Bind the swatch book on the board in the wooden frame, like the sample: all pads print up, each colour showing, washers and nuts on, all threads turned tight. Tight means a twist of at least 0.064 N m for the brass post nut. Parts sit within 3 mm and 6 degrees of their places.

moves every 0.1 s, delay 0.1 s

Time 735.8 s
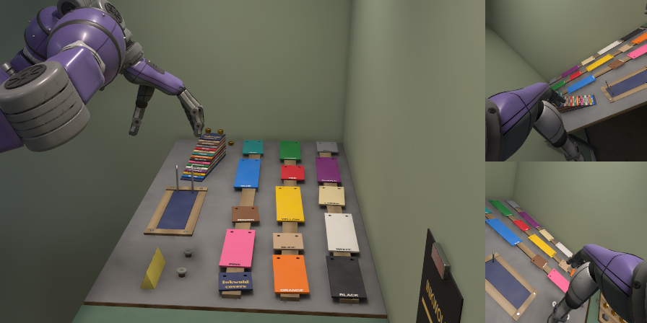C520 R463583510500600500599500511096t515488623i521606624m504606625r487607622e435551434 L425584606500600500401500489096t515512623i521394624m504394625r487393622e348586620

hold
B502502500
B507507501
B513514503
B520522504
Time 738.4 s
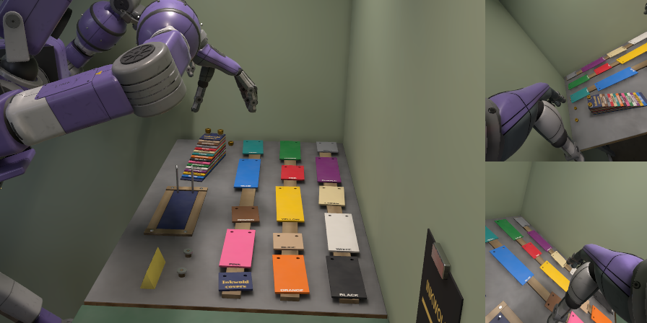C520 R488583551500600500599500514096t515488623i521606624m504606625r487607622e463551474 L448585644500600500401500487096t515512623i521394624m504394625r487393622e370585657

L515508488500505500500e506498501
L517511486501506499500e508497500
L518513485501506499500e505496501
L518515484500506500500e506495501
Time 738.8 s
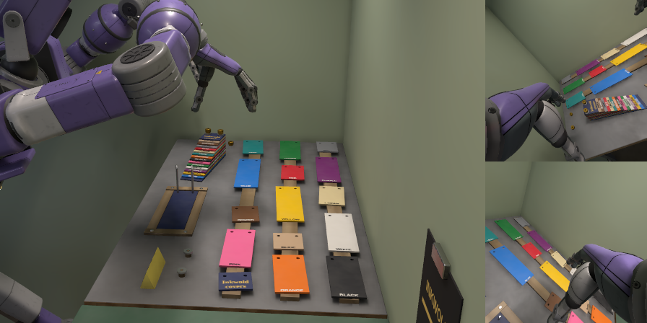C520 R488582551500600500599500514096t515488623i521606624m504606625r487607622e463551474 L454588640500600501400500493096t515512623i521394624m504394625r487393622e372583657

L516516485500506500500e504495501
L514515486500506499500e505496500
L512516488499505500500e504495500
L510514490499504500500e503494500
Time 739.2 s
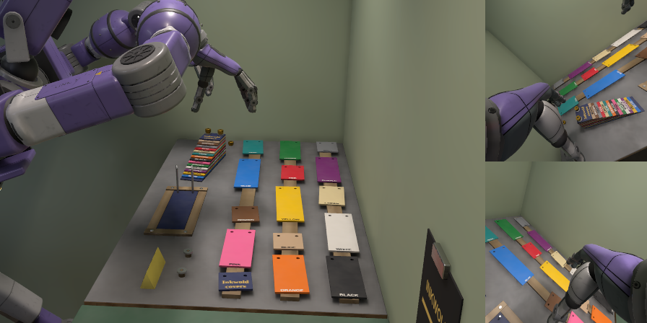C520 R488583551500600500599500514096t515488623i521606624m504606625r487607622e463551474 L461596633500600501400500503096t515512623i521394624m504394625r487393622e374581657

L507512493499503500500e502496500
L504509495e501498500
L502504497e500498500
L501502499
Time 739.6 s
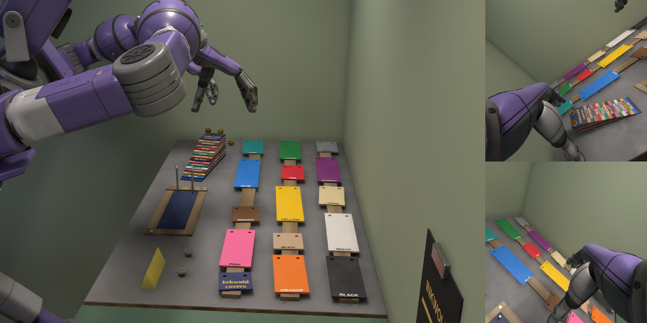C520 R488583551500600500599500514096t515488623i521606624m504606625r487607622e463551474 L464600630500600500400500506096t515512623i521394624m504394625r487393622e375579657

L501501500500501500500
hold
L500500500
hold
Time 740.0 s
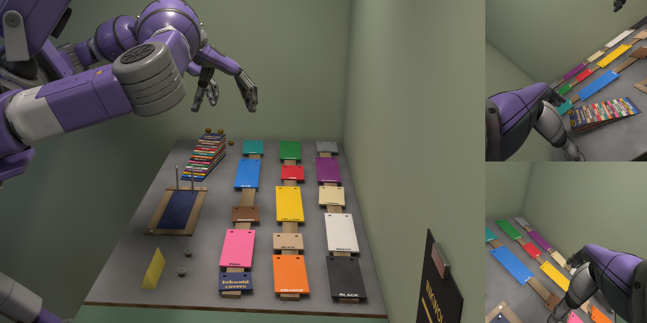C520 R488583551500600500599500514096t515488623i521606624m504606625r487607622e463551474 L464600630500600500400500507096t515512623i521394624m504394625r487393622e375579657

Ri499500500m500495500r500499500
Ri497500500m500471496r500482501
Ri495500500m501446477r501452490
Ri495500500m502446460r502437461
Rm502467455r502454449
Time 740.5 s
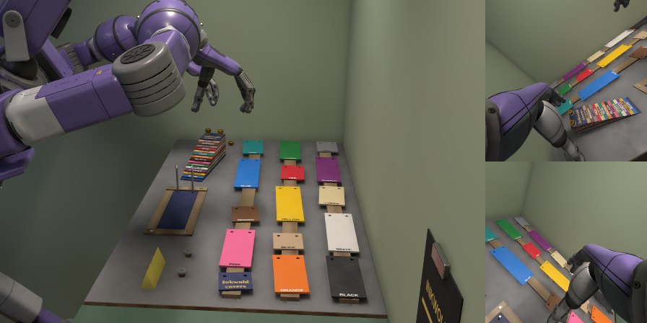C520 R488583551500600500599500514088t515488623i518605624m504577620r488586622e463551474 L464600630500600500400500507096t515512623i521394624m504394625r487393622e375579657

Rm501489470
Rr501498479
hold
Rr500500495
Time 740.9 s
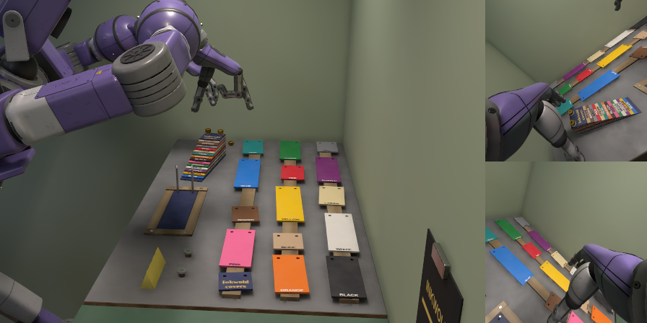C520 R488583551500600500599500514072t515488623i515605624m506544576r490540571e463551474 L464600630500600500400500507096t515512623i521394624m504394625r487393622e375579657

Lm500502500
Li498500500m500519499r500511501
Li496500500m500544485r500542494
Li495500500m502556462r502564467
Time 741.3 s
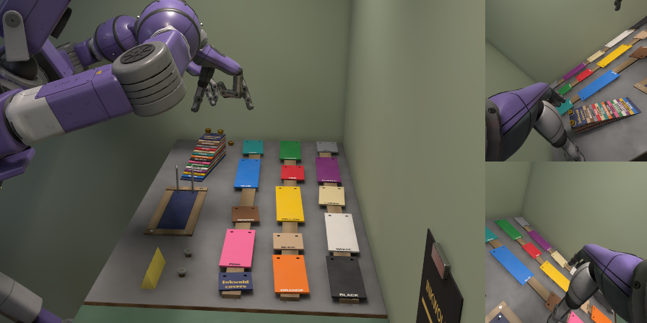C520 R488583551500600500599500514072t515488623i515605624m506544575r490540566e463551474 L464600630500600500400500507096t515512623i521394624m504398625r487395622e375579657

Lm502543456r503553448
Li498500500m502519467r503526454
Lr501503475
Lm500501494r500500491
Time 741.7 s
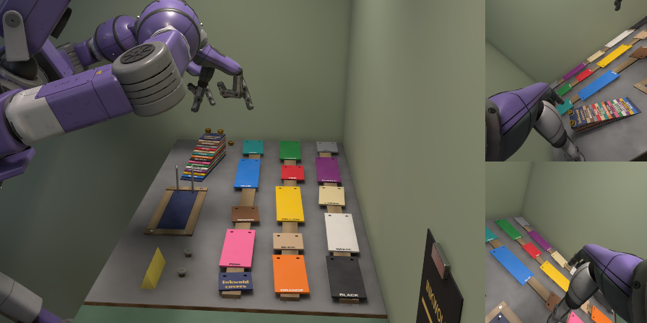C520 R488583551500600500599500514072t515488623i515605624m506544575r490540566e463551474 L464600630500600500400500507071t515512623i516396624m506456582r490461575e375579657

Lm500500496r500499496
Rt500501500i500496501 Lt500499500i500501500
R500501496t500506502i500490502 L502502498t500494502i499506502
R499503489500501500500t500512501i500490501 L506504494t500488501i500511501
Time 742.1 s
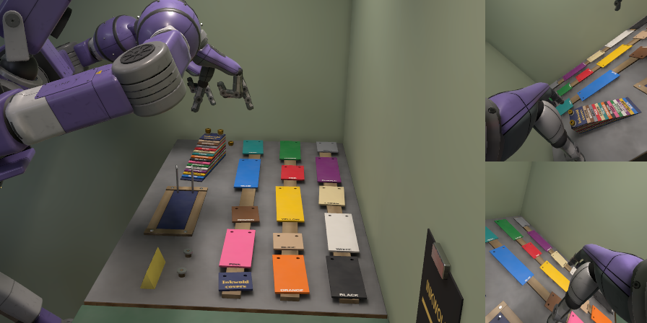C520 R488583551500600500599500514071t515488623i515605624m506544575r490540566e463551474 L464600630500600500400500507071t515512623i516395624m506456575r490460566e375579657

R499506477t500514501i500493501 L514508486t500486501i500509501
R498510466500502500500i500495500 L522512479500499499500i500505500
R497513455500503500500t500503500i500495500 L529516472t500497500i500504500
R497513450500503500500t500504500i500494500m500500499 L532518469t500496500i500507500m500500499
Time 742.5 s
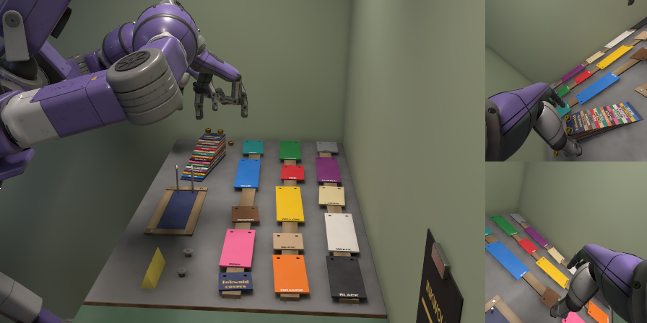C520 R488584545500600500599500513053t515501625i515595625m506544575r490540566e462553465 L468603626500600500400500507053t515499625i515406625m506456575r490460566e385589656

R497514447500503501500t500501500i499500500 L535520467t500499500i500501500
R496514448500503501500i499500500 L534521468t500498500i500502500
R496514447500503500500i500501500 L534523468500500499500t500501500i500499500
R496514448499503500500 L532524469
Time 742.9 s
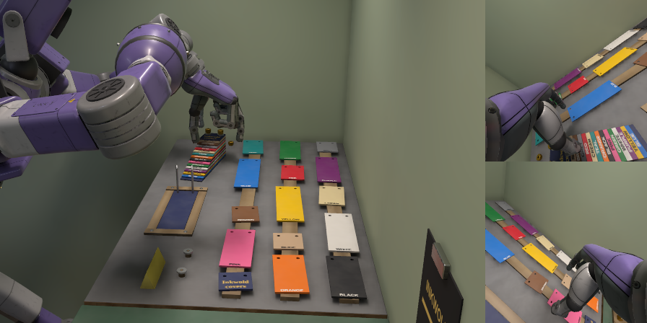C520 R486591520500600500600500508048t515504625i515591626m506544574r490540566e455559444 L484612611500600500400500506048t515496625i515409626m506456574r490460566e404600648

R496514448499503501500 L531525470
R497515447500504501500 L530528471500499499500
R497515447500504500500 L524528477
R496515447499503500500 L517528485
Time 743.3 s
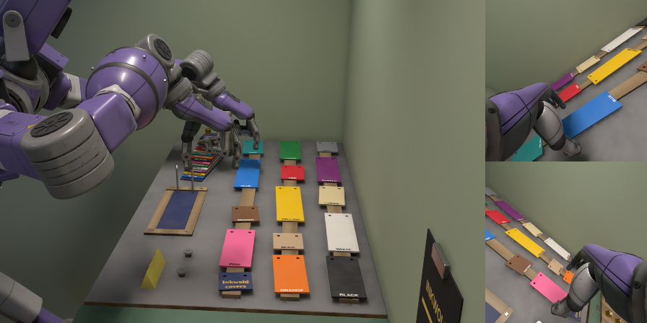C520 R485597498500600500600500503048t515504625i515590626m506544574r490540566e441566426 L497623599501600500400501506048t515497625i515410626m506456574r490460566e416607638

R496514448500503500500 L509522493500500499500
R496514447500503500500 L503516497
R497514447500503500500 L500508500
R497514447500503500500
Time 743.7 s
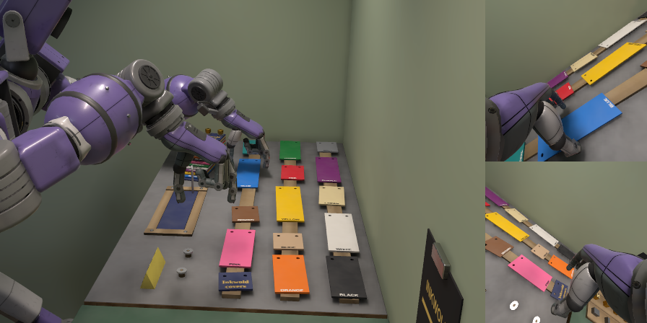C520 R483603476500600500600500499048t515504625i515590626m506544574r490540566e420572412 L502632594501600500400501506048t515497625i515410626m506456574r490460566e418612633

R497513453500503500500
R497511461499503500500
R498508472e478503495 L500500500
R499505482500501500500e486504497
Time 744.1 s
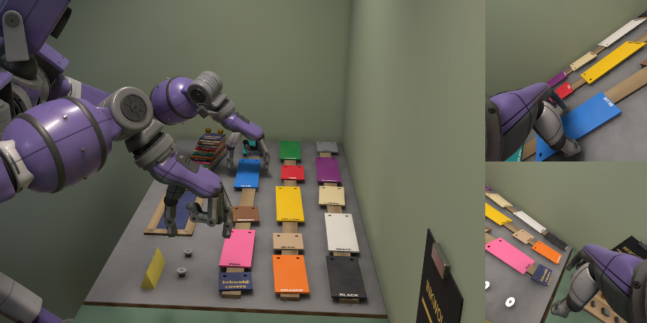C520 R482609456500600500600500495048t515504625i515590626m506544574r490540566e402573407 L502633594502600500400502506048t515497625i515410626m506456574r490460566e418612633

R499502491
R500500496500501500500
hold
hold
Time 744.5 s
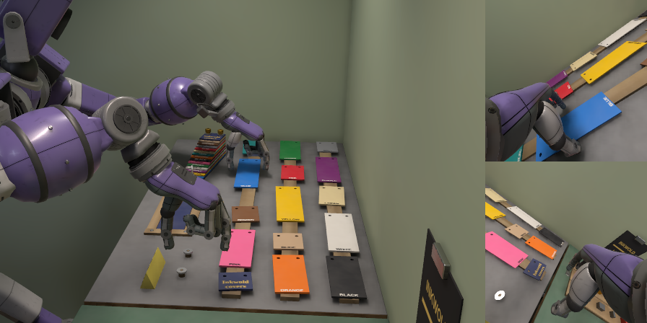C520 R481610451500600500600500494048t515504625i515590626m506544574r490540566e398574406 L502633594502600500400502506048t515497625i515410626m506456574r490460566e418612634

hold
L500507500t500497500i500503500
L499513500t500496500i500505500
L499511500
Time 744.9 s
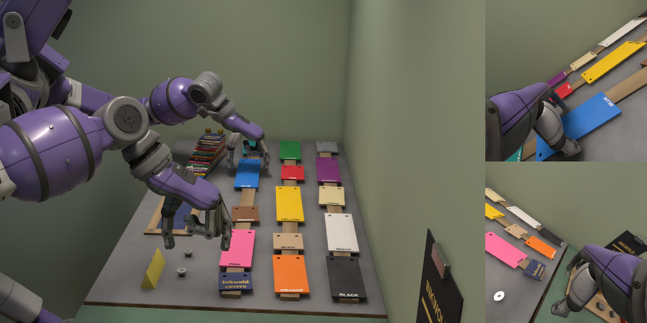C520 R482610451500600500600500493048t515504625i515590626m506544574r490540566e398574406 L502634594502600500400502506048t515496625i515410626m506456574r490460566e418613633

Lt500496500i500505500
Lt500496500i500505500
Li500505500
Lt500497500i500505500
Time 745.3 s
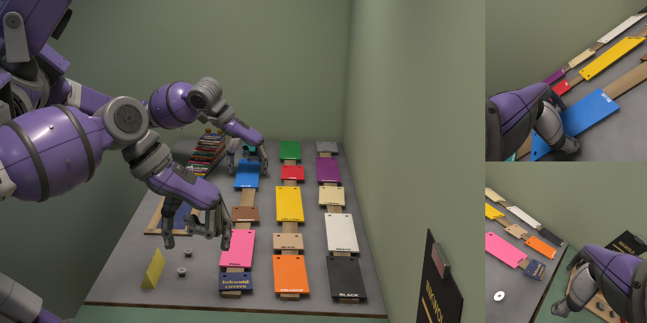C520 R482610451500600500600500493048t515504625i515590626m506544574r490540566e398574406 L502637594502600500400502506040t516491625i515417626m506456574r490460566e417614633

L500499500t500497500i500505500
L500494500t499500500i500501500
L499487498t500495500i500505500m500500499r500500499
L495476493t500489499i500510499m500500497r500500497
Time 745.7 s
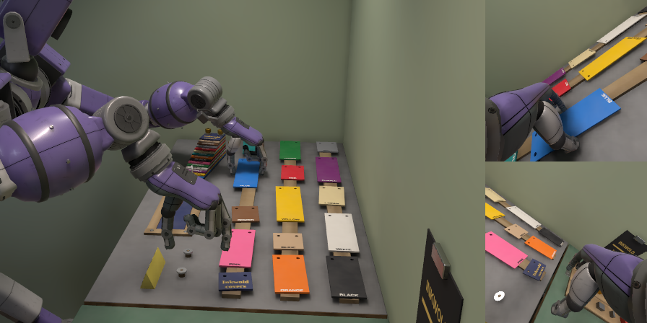C520 R482610451500600500600500493048t515504625i515590626m506544574r490540566e398574406 L502636594502600500400502506037t515490625i515420626m506456574r490460566e417614633

L490469487t501487499i501512499e508487501
L483465479m500500497r500500497
L478466472t501486499i501515498m500500497r500500497
L473471466m500500497
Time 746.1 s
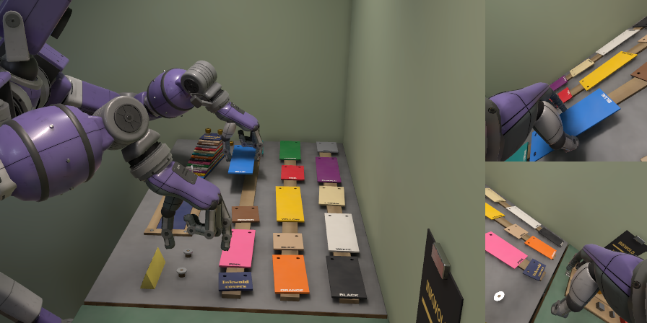C520 R482610451500600500600500493048t515504625i515590626m506544574r490540566e398574406 L499626591502600500400502505035t515489624i515420626m506456571r490459563e420609633

L471479463500501500500m500500497r500500497
L469487461
L468493458i502514498m500500497r500499497e516492490
L468497458e518480494
